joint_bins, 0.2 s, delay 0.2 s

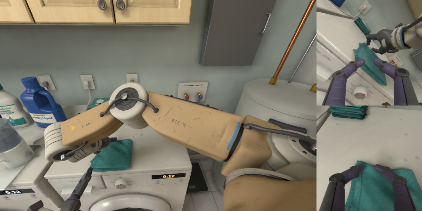R joints 98 -10 -123 62 -82 -23 -65, 568 -193 41, 58 -48 -66, -63 -77 1, 21, tips 0 -19 146, 0 19 147. L joints 8 3 -41 104 -4 -22 150, 447 -63 55, 72 -68 -10, -36 -50 79, 18, tips 0 18 146, 0 -17 146. Torso joints 457. Base. Head -45 31. Camera 89 -63 499, 60 -60 -52, -70 -71 0

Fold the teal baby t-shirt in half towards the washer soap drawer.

137 135 123 149 132 131 138 46 128 127 128 128 129 127 133 130 123 132 126 119 116 40 128 129 128 128 128 128 128 128 128 128 128 128
